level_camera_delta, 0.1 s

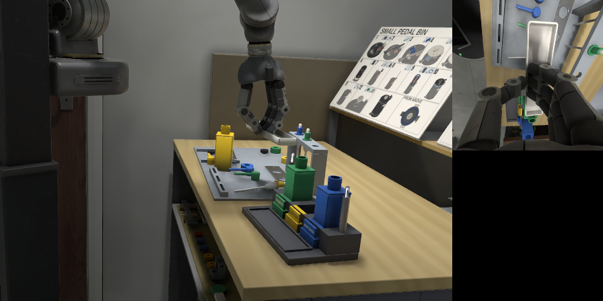R 105 227 1199, 11 99 4, 94 -12 31, 0, tips 0 -12 175, 30 8 178, 0 8 178, -30 9 178. Base. Camera 1234, 2 24 97, 100 -6 0

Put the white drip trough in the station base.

R501494440499501500500t500517492i500490496m500490496r500492496 B500500500
